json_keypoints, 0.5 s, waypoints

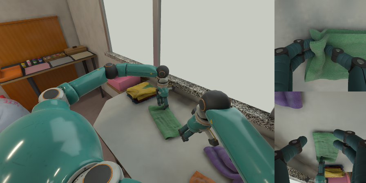R 485 -239 128, 22 26 -94, -91 39 -10, 50, tips 0 -34 145, 12 33 146, -12 33 146. L 621 38 18, -4 -9 -100, -39 -91 10, 18, tips 0 17 143, 12 -18 145, -12 -18 145. Base. Camera 106 -402 598, 49 67 -56, 77 -63 -8
{"right": {"points": [458.9, -270.2, 240.6, 516.8, -253.0, 131.2, 453.0, -225.3, 124.1], "thumb": [0.0, -34.2, 145.5], "index": [11.5, 32.6, 146.3], "middle": [-11.5, 33.1, 146.3]}, "left": {"points": [625.7, 48.1, 137.8, 613.1, 20.5, 20.2, 628.0, 55.0, 16.6], "thumb": [0.0, 16.8, 142.7], "index": [11.5, -17.9, 144.8], "middle": [-11.5, -18.2, 144.7]}, "base": [0.0, 0.0, 0.000]}

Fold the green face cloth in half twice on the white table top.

{"right": {"points": [459.0, -270.1, 240.6, 516.9, -252.9, 131.2, 453.1, -225.3, 124.1], "thumb": [0.0, -34.4, 145.5], "index": [11.5, 32.4, 146.3], "middle": [-11.5, 33.4, 146.4]}, "left": {"points": [621.7, 41.3, 138.1, 612.8, 21.8, 19.6, 620.7, 40.1, 17.7], "thumb": [0.0, 9.5, 142.2], "index": [11.5, -10.3, 144.3], "middle": [-11.5, -10.9, 144.4]}}
